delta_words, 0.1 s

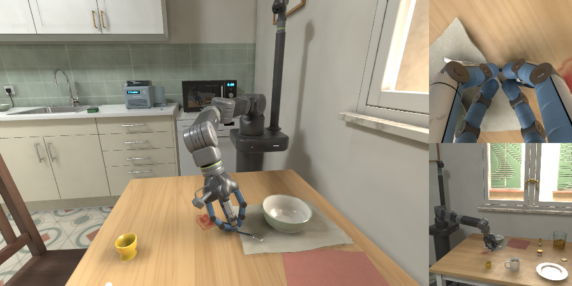R 42 379 459, 32 93 -19, -20 27 94, 12, tips 0 -14 147, 14 0 147, 0 14 146, -14 0 147. Camera 401, -1 30 95, 100 2 0

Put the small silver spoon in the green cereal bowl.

R left 18 away 10 tipaway 0 open 1t500500500i500500500m500501500r500500500
